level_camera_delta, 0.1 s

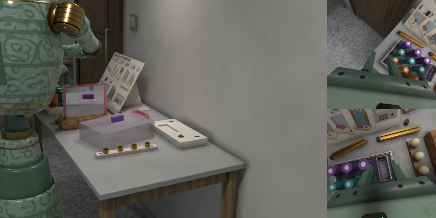R -465 486 2028, 49 84 23, 45 -2 -89, 50. L -714 431 2194, 35 78 52, 84 -1 -54, 34. Base. Camera 634, 1 28 96, 100 -3 0

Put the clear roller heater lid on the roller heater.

R500500500 L500500500 B501502495
